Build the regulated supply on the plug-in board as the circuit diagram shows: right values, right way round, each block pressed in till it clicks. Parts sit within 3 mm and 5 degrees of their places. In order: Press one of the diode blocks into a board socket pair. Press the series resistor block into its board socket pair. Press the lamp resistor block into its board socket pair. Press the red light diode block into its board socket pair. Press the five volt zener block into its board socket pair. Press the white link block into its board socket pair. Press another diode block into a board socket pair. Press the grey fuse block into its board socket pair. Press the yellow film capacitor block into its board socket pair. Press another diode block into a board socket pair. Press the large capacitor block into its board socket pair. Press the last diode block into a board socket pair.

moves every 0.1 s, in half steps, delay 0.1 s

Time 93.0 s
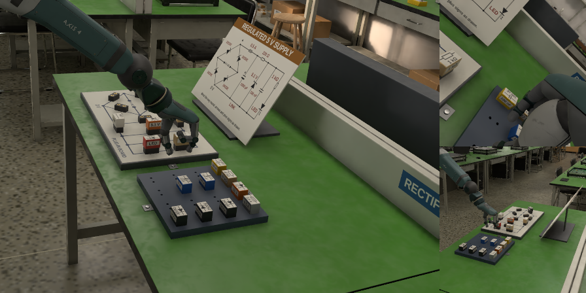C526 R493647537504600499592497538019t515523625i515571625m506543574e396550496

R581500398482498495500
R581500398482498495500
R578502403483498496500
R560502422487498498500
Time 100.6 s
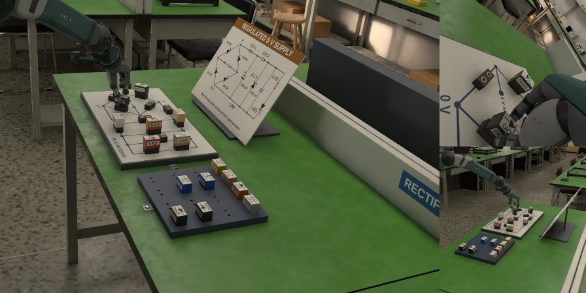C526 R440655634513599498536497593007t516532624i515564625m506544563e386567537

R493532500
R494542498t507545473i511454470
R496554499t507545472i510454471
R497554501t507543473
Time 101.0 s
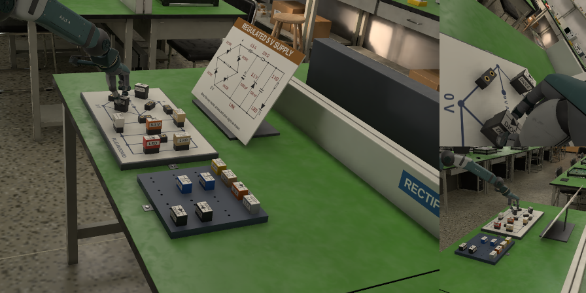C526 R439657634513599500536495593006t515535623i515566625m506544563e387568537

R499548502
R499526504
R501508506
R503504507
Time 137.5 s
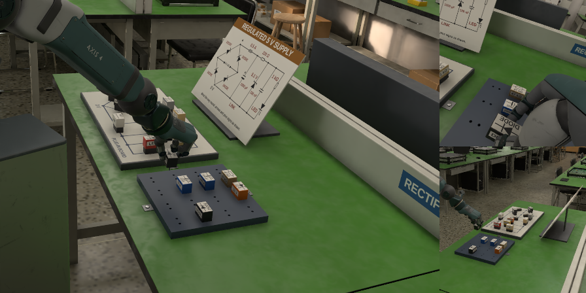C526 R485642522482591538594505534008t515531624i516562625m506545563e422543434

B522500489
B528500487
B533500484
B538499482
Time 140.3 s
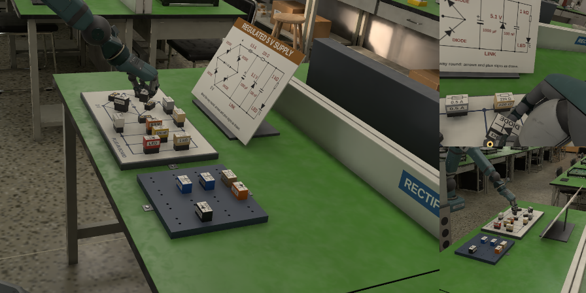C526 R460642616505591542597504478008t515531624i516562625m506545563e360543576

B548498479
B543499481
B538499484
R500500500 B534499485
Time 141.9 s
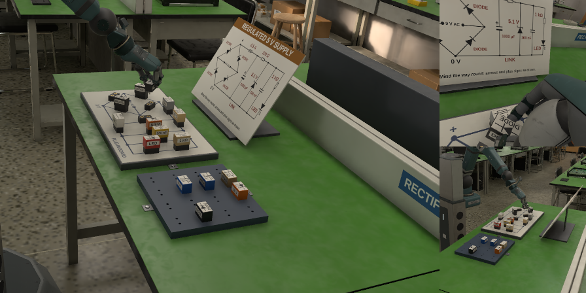C526 R461644639511590542594505466008t515531624i516562625m506545563e358543610

R495530514
R496530509504502501500
R499524504
R500520500
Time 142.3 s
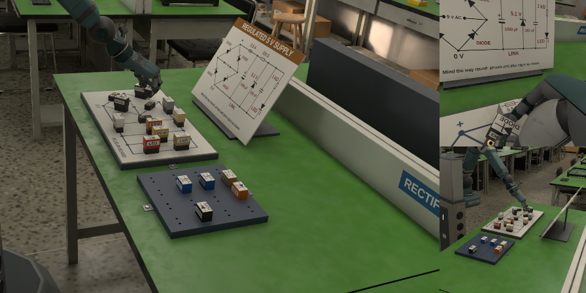C526 R460649642512589545593506464008t515531624i516562625m506545563e361545611

R500516500
R500514500
R499514502
R498514503
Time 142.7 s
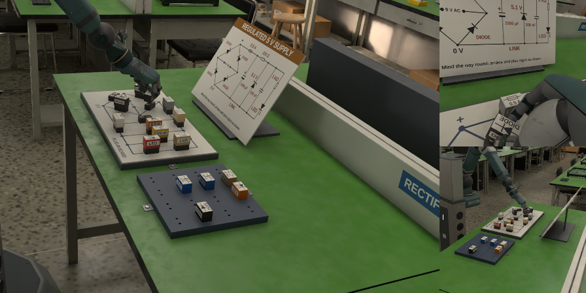C526 R460653642512588545593506464008t515531624i516562625m506545563e364546612

hold
hold
hold
R497520505500498500500t507544475i509457473
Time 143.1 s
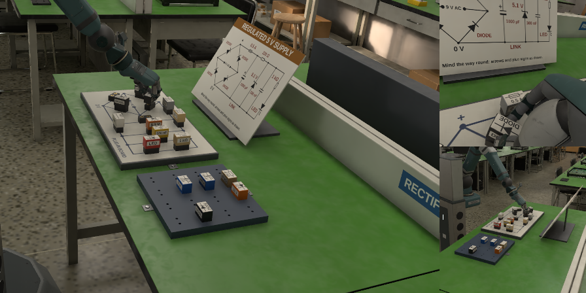C526 R460654642512588546593506464008t515531624i516563625m506545563e364546612

R496534509t508546473i510456471
R494542506i510455471
R493542503t506546473
R493542503
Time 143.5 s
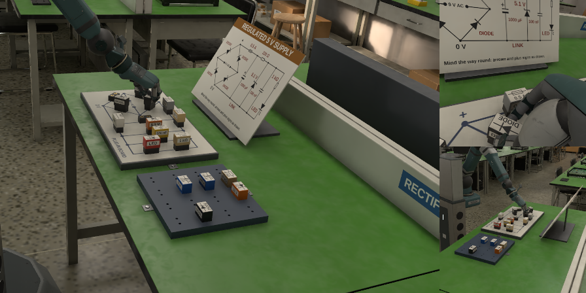C526 R460657643513588546593504465008t517531624i516563624m506545563e366547613

R496536502
R499518502
R503502499
R503500499
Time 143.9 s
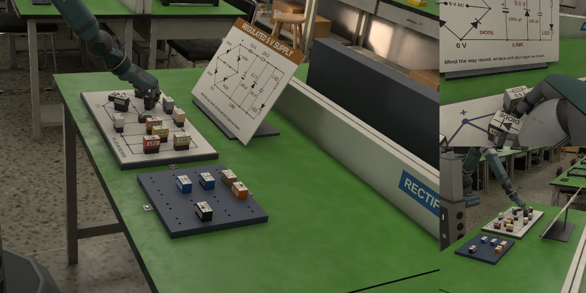C526 R460657643513588546594504465007t518533623i516565625m506545563e366547613

R503500499
hold
hold
R500500500500500500500
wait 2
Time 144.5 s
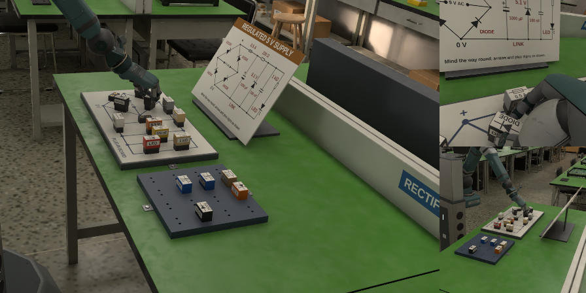C526 R460657643512588545594505465007t517533623i515564625m506545563e366547613

hold
Rt503529487i506469486
Rt500505499i501494499
Rt500499500i500502500
Rt500497499i500504500
Ri500504500
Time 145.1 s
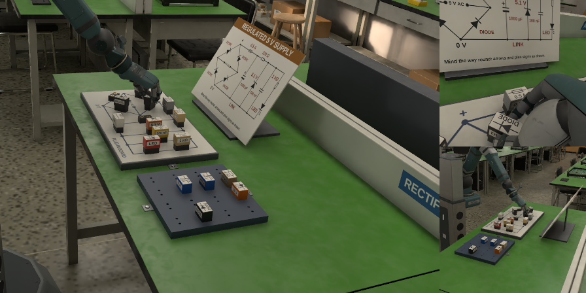C526 R460657643512588545593505465012t517529624i515567625m506545563e366547613

hold
R500494500t500499500i500499500
R502480501i500497500
R504468493497500501500t499496501i500499500m500499505
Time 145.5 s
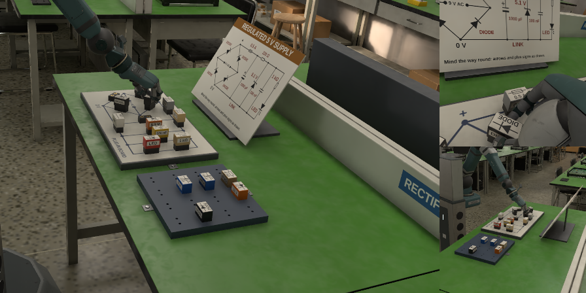C526 R460656643512588545593505465014t517528623i515568625m506545563e365547612

R511462481493496500500t499497501m500500506
R524462458483492496500t499496501i500503500m500499503
R542470427472484491500m500498504
R555482404463478490500i500502500m500499504
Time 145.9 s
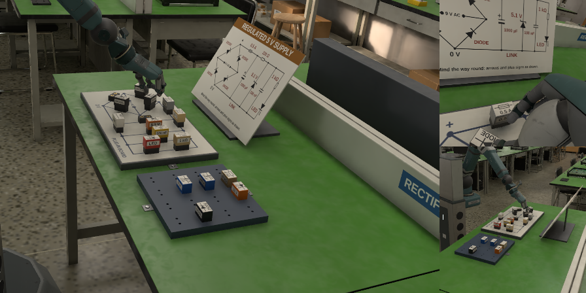C526 R463648636512592538595501469017t516524624i515569625m506544568e362545610

R562492394458474491500t499499500m500499504
R562498390455474491500m500500502
R562500387454472493500m500501502
R562500387453472495500
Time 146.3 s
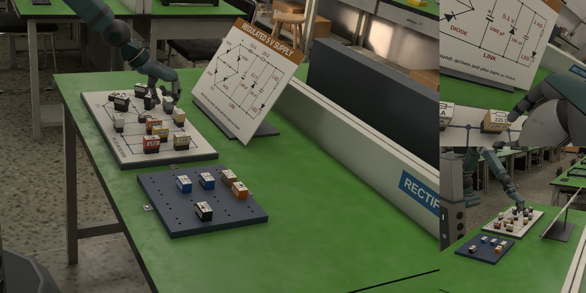C526 R476647613513599511599489489019t515523624i515570625m506542572e367547606

R562502387455472496500
R562502387453472498500m500501501
R562502387453470498500
R561502389452470499500
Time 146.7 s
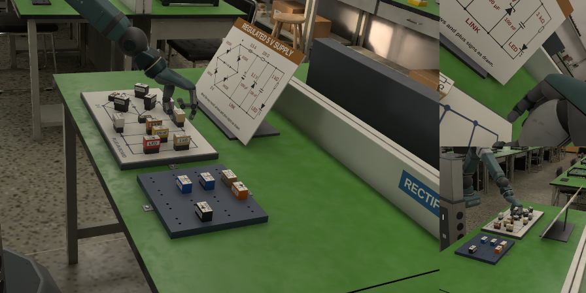C526 R489647589515597480598488515019t515523624i515570625m507543574e377553600

R558502389453470502500
R551504399457472503500
R540504423468480500500
R525502452478486500500
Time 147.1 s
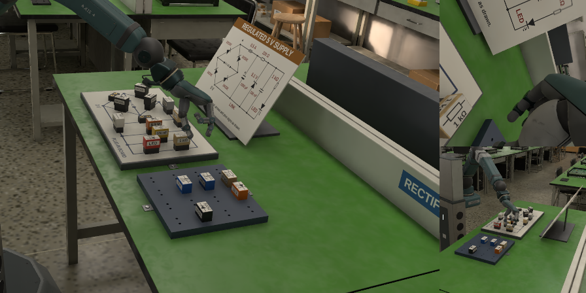C526 R501648566520587454593498537020t515523624i515570625m507544574e386561593

R510500478
hold
hold
hold
B497500500
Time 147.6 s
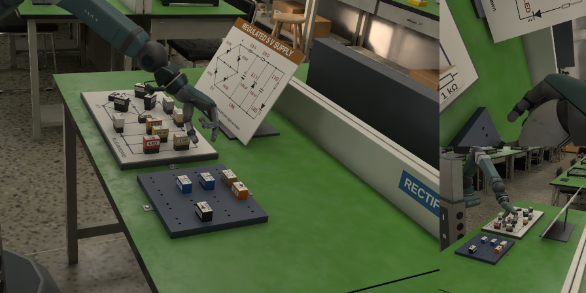C526 R503647561522583449591501541020t515523624i515570625m507544574e388564590

B487500500
B471500499
B457500497
B450500496
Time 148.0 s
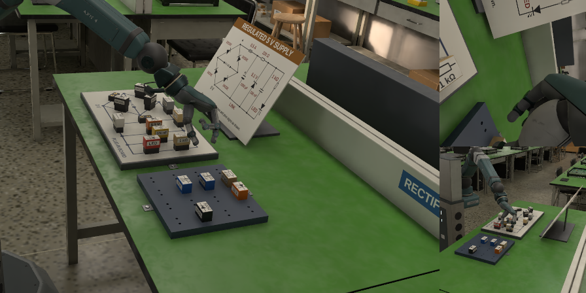C526 R504647557522583449591501541020t515523624i515570625m507544574e389564585

B453500496
B463500497
B479500497
hold
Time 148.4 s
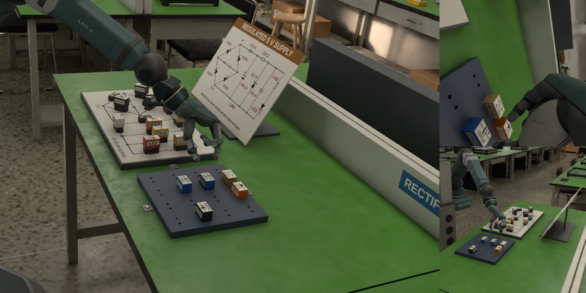C526 R505648535522584449592501540020t515523624i515570625m507544574e390564565

hold
hold
hold
hold
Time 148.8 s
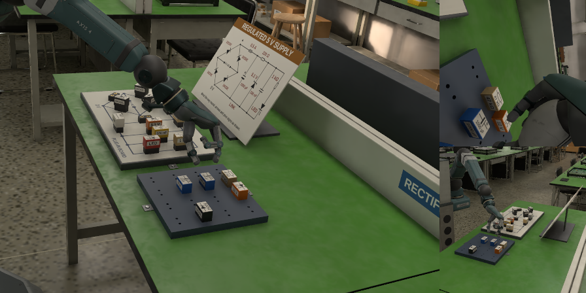C526 R505647533521583449592501540020t515523624i515570625m507544574e390564563

hold
R502510501 B500500500
R505522503
R507534504498498499500
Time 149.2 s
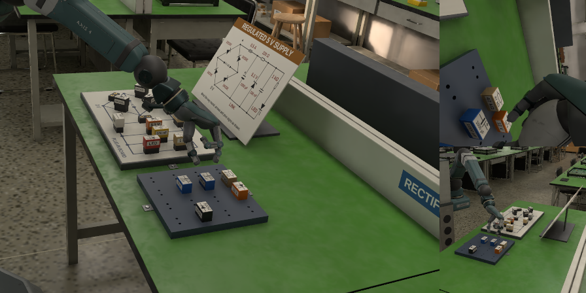C526 R505648533522583449592501540020t515523624i515570625m507544574e391564563

R508540503
R503540502
R502538501t500504500i500497500
R499528502
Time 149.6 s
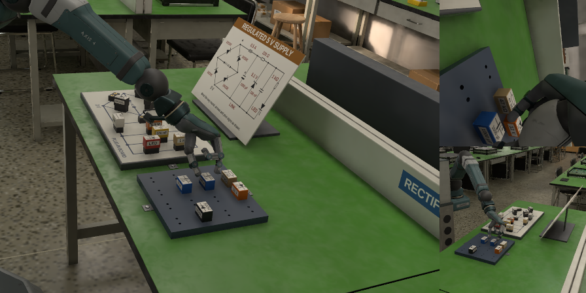C526 R506656534522583449591500541020t515523624i515570625m507544574e394568563

R499520502t500504500i500497500
Rt500503500i500497500
R500502500t500503500i500497500
Rt500503500i500497500
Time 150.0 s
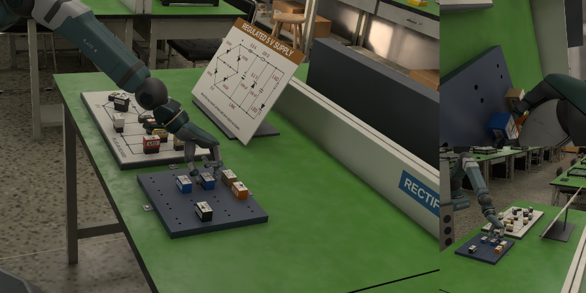C526 R506661534522583449591500541012t515528624i516566625m507544574e395570563

Rt500503500i500497500
Rt500506499i500494499
Rt502521493i503479493m500500497
R500498500t504535484i506466484
R500490500t504538481i507464480m500500497
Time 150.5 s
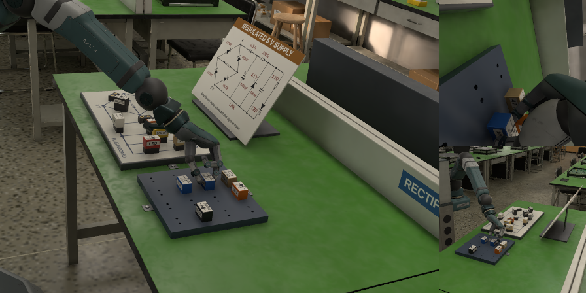C526 R506661534522583449591500541008t516531624i515564625m507544572e395570563

R500476500t504538481i507462480m500500497
R500454500m500500497
R501438503m500500497
R499440512500498500500m500500497
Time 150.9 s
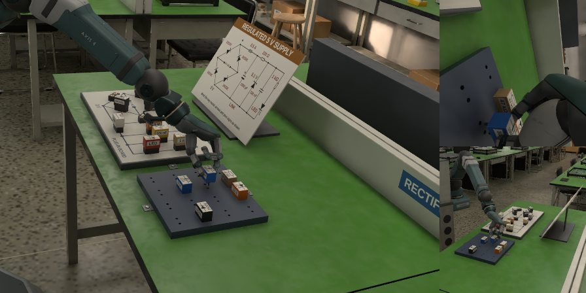C526 R506652534523583449591500541007t515532624i516564625m507544568e393566563

R500450529500494500500
R502460564497488501500t505537481i507462479m500500497
R502470598497484501500
R501482616498480499500m500500497
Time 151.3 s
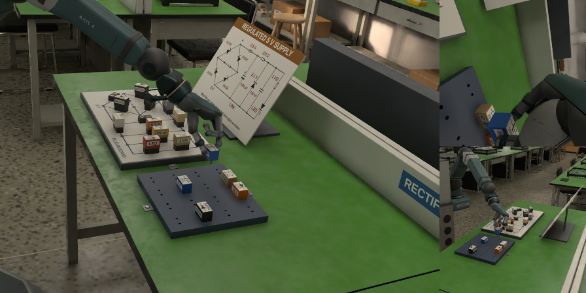C526 R507644544526582450589501547007t515532624i516564625m507544565e390563566

R500494618499480502500
R501500595499484502500
R501502566500488500500
R500500536
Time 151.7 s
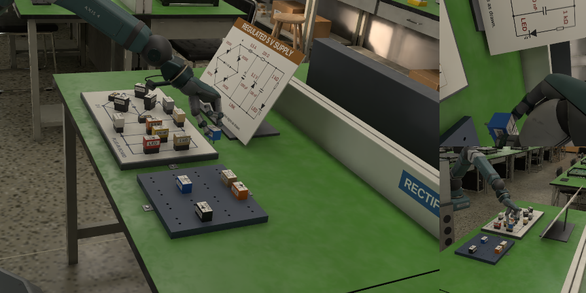C526 R508642565532582452582502557007t515532624i515564625m507544563e388561574

hold
hold
hold
B499500501
B494500504
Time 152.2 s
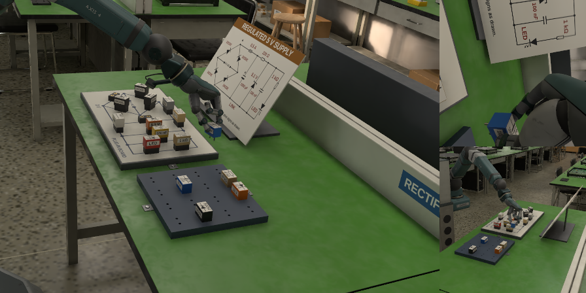C526 R508642568533582453581501559007t515532624i515564625m507544563e388561576

B487500509
B479500514
B473500518
B466499523
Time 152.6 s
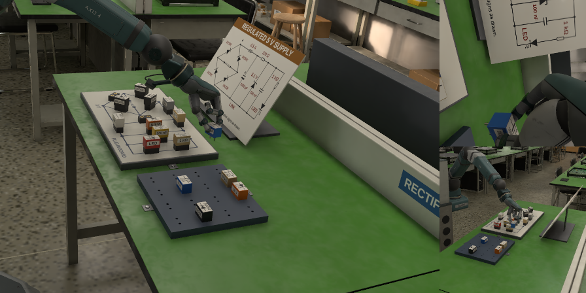C526 R508642567534582454579501561007t515532624i515564625m507544563e389561570

R500500500 B460499527
B454499530
R500500500 B449499534
B444498539
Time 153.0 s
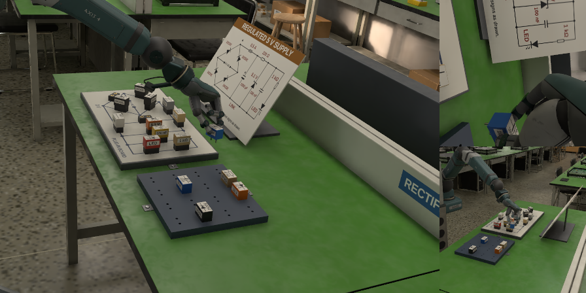C526 R509642564537582456575501566007t515532624i515564625m507544563e389561560

B440498542
B436497543
B433497545
B430497547
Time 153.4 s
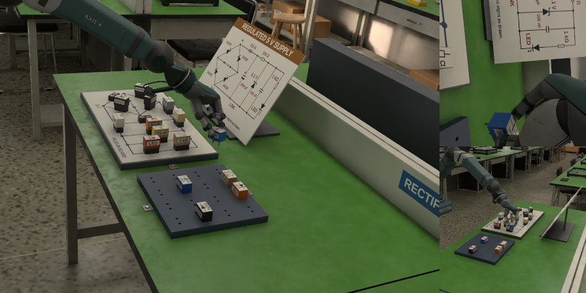C526 R510642561542582461566501575007t515532624i515564625m507544563e392561542

B428497548
B426496550
B426496550
B427496548
